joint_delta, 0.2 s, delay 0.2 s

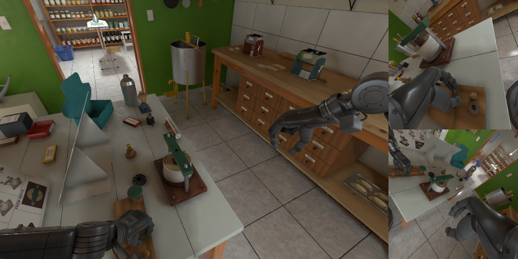R joints 67 75 -49 113 96 -72 -9, 419 -299 314, 1 0 -100, 71 70 1, 29, tips 15 25 125, 24 69 126, 6 69 125, -10 40 66, -21 39 59. L joints 67 53 -111 124 17 -46 66, 338 132 28, 0 1 -100, -81 59 0, 20, tips 15 -28 124, 24 -64 125, 6 -63 125, -10 -40 66, -21 -39 60. Torso joints 359. Base. Camera 80 -10 664, 78 -8 -62, -10 -99 0

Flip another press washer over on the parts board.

Rt500500500m500500500r500500500l500500500 L500500500500500500500484t500493499i499505500m500503499r500500497l501500497 B500500500
